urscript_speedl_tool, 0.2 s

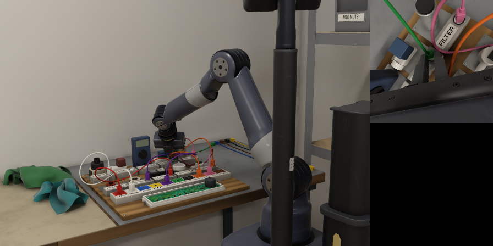R -58 487 1607, 10 80 58, 98 0 -18, 13. Base. Camera 547, -1 22 98, 100 3 0

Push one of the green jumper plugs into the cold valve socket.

speedl(in_tool([-0.010, -0.001, 0.024, 0.00, 0.00, 0.00]), a=5)
rq_move(255)
set_base([0.000, 0.000, 0.00])
